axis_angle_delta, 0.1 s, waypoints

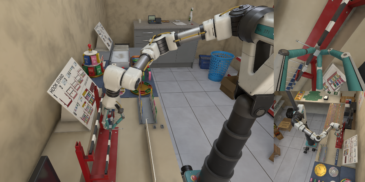R 639 -48 170, 17 0 -99, 98 1 17, 6, tips 0 -18 198, 3 3 199, -5 3 199. Base. Camera 531 526 760, -5 -83 -55, -100 6 0

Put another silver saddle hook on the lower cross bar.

position: 0.0 0.0 -2.0; gripper: 1.7; thumb: 0.0 1.8 -0.6; index: -2.3 -1.6 -1.3; middle: 2.3 -1.4 -1.2
base: 0.0 0.0 0.0
